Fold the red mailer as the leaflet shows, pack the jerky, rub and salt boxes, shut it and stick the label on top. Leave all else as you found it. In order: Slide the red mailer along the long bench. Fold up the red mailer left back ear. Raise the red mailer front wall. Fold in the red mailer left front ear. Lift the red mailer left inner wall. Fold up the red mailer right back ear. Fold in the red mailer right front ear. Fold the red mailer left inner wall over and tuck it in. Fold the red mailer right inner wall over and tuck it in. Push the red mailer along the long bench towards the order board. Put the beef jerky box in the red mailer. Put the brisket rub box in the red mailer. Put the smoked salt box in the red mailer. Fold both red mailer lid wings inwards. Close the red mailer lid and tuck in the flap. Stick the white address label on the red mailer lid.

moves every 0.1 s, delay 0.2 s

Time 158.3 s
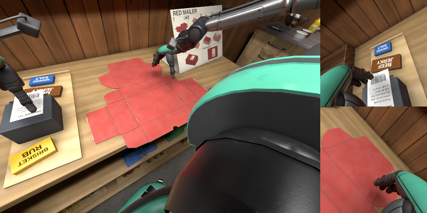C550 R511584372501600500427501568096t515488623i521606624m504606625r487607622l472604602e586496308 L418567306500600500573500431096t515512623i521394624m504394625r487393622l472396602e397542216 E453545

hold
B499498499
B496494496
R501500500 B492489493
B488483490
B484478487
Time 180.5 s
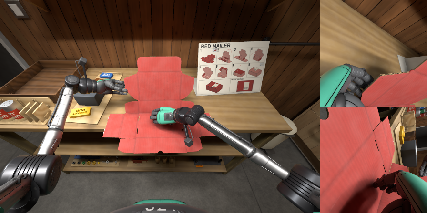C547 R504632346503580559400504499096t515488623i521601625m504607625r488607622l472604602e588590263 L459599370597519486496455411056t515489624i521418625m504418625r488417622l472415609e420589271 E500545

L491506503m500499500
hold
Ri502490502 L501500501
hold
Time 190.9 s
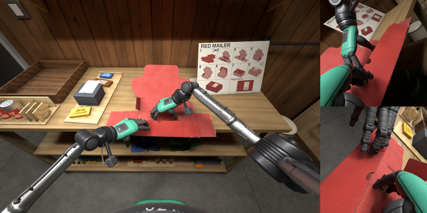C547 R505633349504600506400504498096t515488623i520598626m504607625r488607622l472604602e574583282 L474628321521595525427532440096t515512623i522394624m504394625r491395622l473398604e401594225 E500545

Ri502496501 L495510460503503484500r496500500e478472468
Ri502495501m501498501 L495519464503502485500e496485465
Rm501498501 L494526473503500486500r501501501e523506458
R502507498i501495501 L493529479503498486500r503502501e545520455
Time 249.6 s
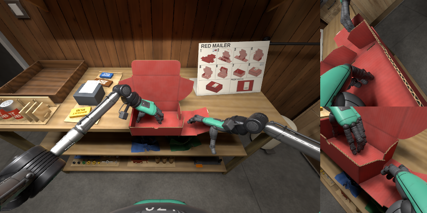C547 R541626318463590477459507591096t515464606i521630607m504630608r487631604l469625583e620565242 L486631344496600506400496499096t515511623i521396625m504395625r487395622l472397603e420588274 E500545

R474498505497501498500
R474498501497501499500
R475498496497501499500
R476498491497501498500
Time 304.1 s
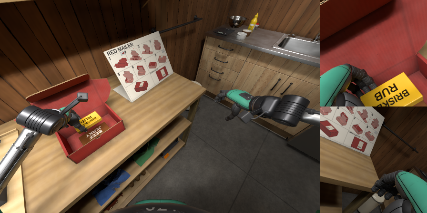C547 R565600336491596528472471591072t515503625i521590626m504590625r488591622l472592608e627539236 L420607323512598517570504429050t515487624i520422625m504422626r487422621l473425609e398591224 E501545

E617492
E608493
E581494
hold
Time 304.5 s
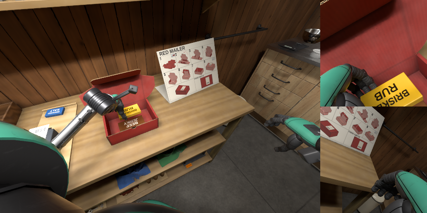C546 R602601301503596529510471595072t515503625i521590626m504590625r488591622l472592608e620539185 L463608346518598511537504407050t515487624i520422625m504422626r487422621l473425609e404592263 E524543

hold
hold
hold
hold
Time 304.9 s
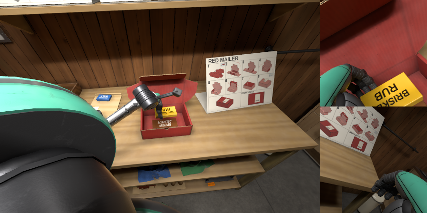C544 R618602270510596527535471589072t515503625i521590626m504590625r488591622l472592608e604540153 L497608351520598506510504401050t515487624i520422625m504422626r487422621l473425609e418592288 E540542

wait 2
L499515500
L499532500
L499538500e494501486
L500536500e495500489
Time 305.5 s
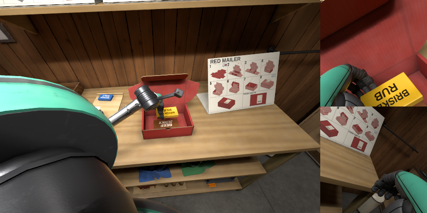C544 R618602270511596527536471589072t515503625i521590626m504590625r488591622l472592608e603540153 L497611351520598506510504401050t515487624i520422625m504422626r487422621l473425609e417592287 E540542

L500528500
L500518499
L500509499
hold
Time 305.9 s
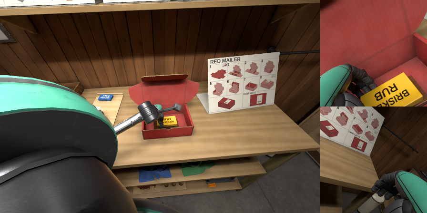C544 R618602270511596527536471589072t515503625i521590626m504590625r488591622l472592608e604540153 L497626351520598506510504401050t515487624i520422625m504422626r487422621l473425609e416593282 E540542

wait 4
L500499500
hold
hold
Lt499492499i500504499m500502499r500501500
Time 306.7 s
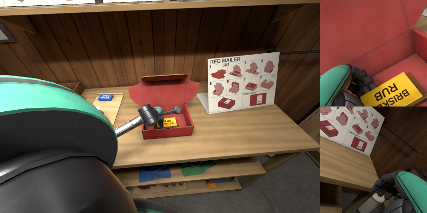C544 R618602270511596527536471589072t515503625i521590626m504590625r488591622l472592608e604540153 L497628351520598506510504401050t515487624i520422625m504422626r487422621l473425609e416593281 E540542

Lt501500500i500501500m500501500r500501500
Lt500501500i500499500m500499500r500499500l500499500
Lt500501500i500498500m500498500r500498500l500498500
Lt500501500i500497500m500497500r500497500l500497500
Lt500502500i500497500m500497500r500496500l500496500
Lt500506500i500494500m500493500r500492500l500489500
Lt500504500
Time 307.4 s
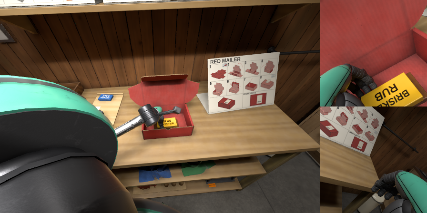C544 R618602270511596527536471589072t515503625i521590626m504590625r488591622l472592608e604540153 L497628351520598506510504401055t515489624i520419625m504420626r487421621l473424609e416593281 E540542

hold
hold
L500490500
L500473500l500499500
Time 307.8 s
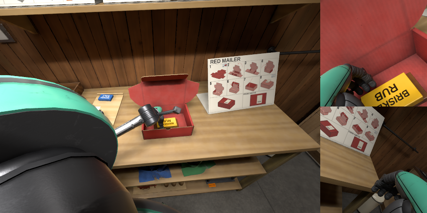C544 R618602270511596527536471589072t515503625i521590626m504590625r488591622l472592608e604540153 L497628351520598506510504401065t515494624i521414625m504413626r487413622l473413609e416593281 E540542

L501462500
L500459500
L486468499498493502500l500499500e500497510
L461484499496481505500e495498499
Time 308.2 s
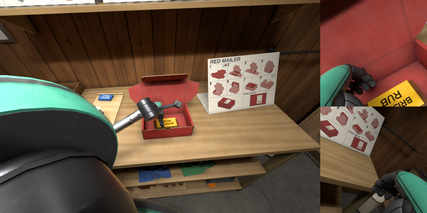C544 R618602270511596527536471589072t515503625i521590626m504590625r488591622l472592608e604540153 L498618351520598506510504401066t515494624i521413625m504413626r487413621l473412609e417593284 E540542

L443496499495473507500e492500488
L438500498495470507500e493500485
L437500500497472507500e491498483
L437500502499477506500e488496478
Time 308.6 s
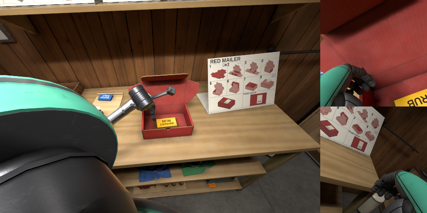C544 R618602270511596527536471589072t515503625i521590626m504590625r488591622l472592608e603540153 L483610350513599505533501406066t515494624i521413625m504413626r487413621l473411609e415592283 E540542

L436500504501480504500e486495473
L436500506503482503500
L440500514502483504500
L446500526501483503500e498498505
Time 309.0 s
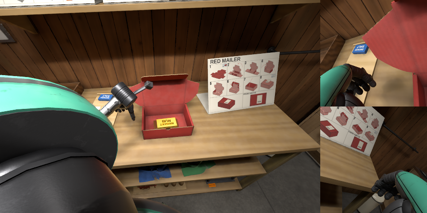C544 R618602270511596527536471589072t515503625i521590626m504590625r488591622l472592608e603540153 L455609351504600506564502423066t515494624i521413625m504413626r487413621l473411609e410591273 E540542

L453501540500483502500e502498525
L461502551499483502500e506496541
L466502556499482501500e509492550
L467503556498482501500
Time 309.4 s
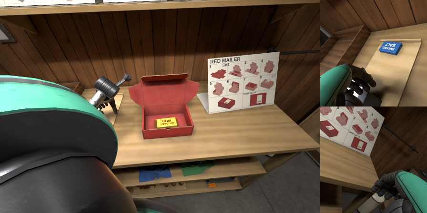C544 R618601270511596527536471589072t515503625i521590626m504590625r488591622l472592608e604540153 L432609362499600508581505442066t515494624i521413625m504413626r487413621l473411609e410590274 E540542

L469507556498482501500
L471511557499482500500
L474513552499483500500
L478512544499485500500
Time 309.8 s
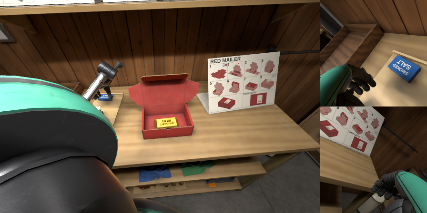C544 R618601270511596527536471589072t515503625i521590626m504590625r488591622l472592608e604540153 L418612385497600503594504465066t515494624i521413625m504413626r487413621l473411609e415585297 E540542

L481511539500487500500
L485508529501490501500
L492504514501495501500
hold
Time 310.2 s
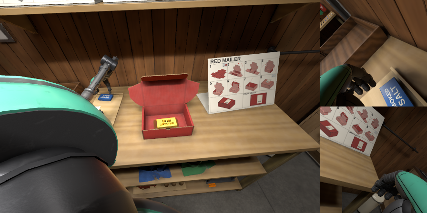C544 R618601270511596527536471589072t515503625i521590626m504590625r488591622l472592608e604540153 L408617405498600500599502487066t515494624i521413625m504413626r487413621l473411609e426575317 E540542

hold
hold
L500503500t500504500i500495500m500495500r500495500l500496498
L500506500t500510500i500489500m500489500r500489500l500491496
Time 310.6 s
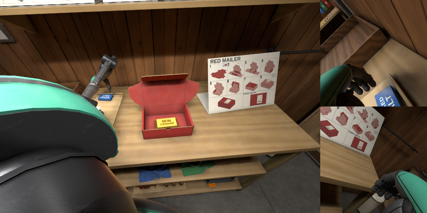C544 R618601270511596527536471589072t515503625i521590626m504590625r488591622l472592608e604540153 L406618409498600500600502491066t515494624i521413625m504413626r487413621l473411609e430572321 E540542

L500508500t500515500i500488501m500485500r500488500l499488495
L500509500r500490500
L499516500i500494499r500493500
L499524500l500499499
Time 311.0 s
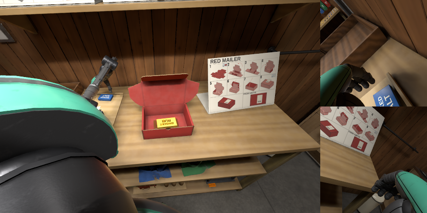C544 R618602270511596527536471589072t515503625i521590626m504590625r488591622l472592608e604540153 L406620409497600500600503491085t515503625i521403626m504403626r487403622l472402606e430573321 E540542

L499523500
L499517500
L500509500
hold
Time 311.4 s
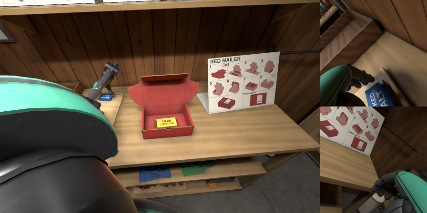C544 R618601270511596527536471589072t515503625i521590626m504590625r488591622l472592608e604540153 L406629409498600500600502491095t515509624i520401626m504397626r487396622l472400605e432574321 E540542

hold
L500500500t500496501i501497499m500502500r500502500l500504502
Lt500490501i501503499m500508500r500508500l500506503
Lt500487500i500507499m501511500r500512500
Li500507499m500511500r500511500l500504502
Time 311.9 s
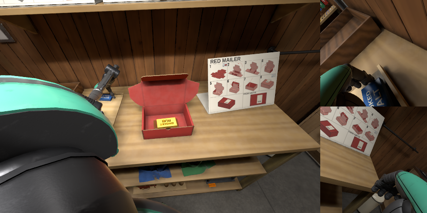C544 R618601270511596527536471589072t515503625i521590626m504590625r488591622l472592608e604540153 L406631409497600500600503491094t515509624i521401626m503397626r487397622l473402606e433574321 E540542

Lt500501500i500497500m500499500r500502500l500499499
Lt500494502i500498501m500498500
Lt499487503i500502502m500499500r501500500
Lt500486502i500506501m500502500r501502500
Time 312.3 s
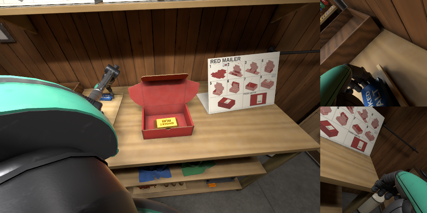C544 R618601270511596527536471589072t515503625i521590626m504590625r488591622l472592608e604540153 L406631409497600500600503491083t516503624i521405625m504406626r487406622l473409608e433574321 E540542

Lt500488501m500504500
Lm500505500
hold
hold
L500498500m500504500
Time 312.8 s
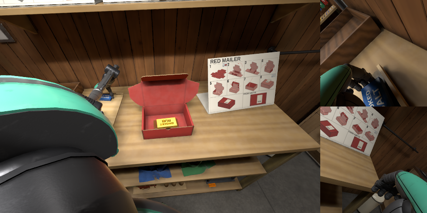C544 R618601270511596527536471589072t515503625i521590626m504590625r488591622l472592608e604540153 L406631409498600500600502491081t516500625i521404626m504404625r487405621l473409608e433574321 E540542

L500491500
L500484500
L500481499
L502478499
L509470498500501500500
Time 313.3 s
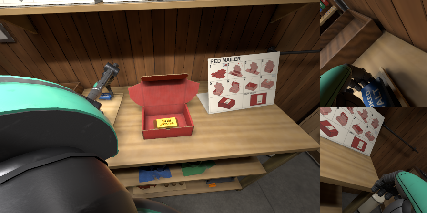C544 R618601270511596527536471589072t515503625i521590626m504590625r488591622l472592608e604540153 L406628409497600500600503491081t516500625i521404626m504404625r487405621l473409608e432574321 E540542

L516461495500503500500
L520458493500503500500e490497497
L519460494500502500500
L512475496
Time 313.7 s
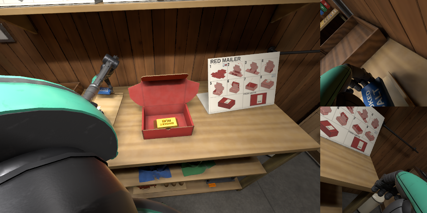C544 R618601270511596527536471589072t515503625i521590626m504590625r488591622l472592608e604540153 L410615408497600501599503489081t516500625i521404626m504404625r487405621l473409608e429574319 E540542

L504492499499501500500
hold
L500500500
hold
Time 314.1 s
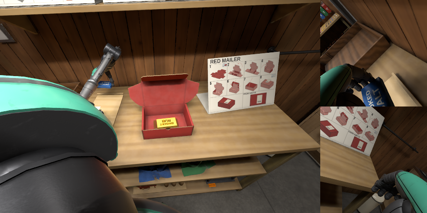C544 R618602270511596527536471589072t515503625i521590626m504590625r488591622l472592608e603540153 L415604406497600501599503487081t516500625i521404626m504404625r487405621l473409608e427573320 E540542

hold
B501499505
L500499500 B502498516
B503497527
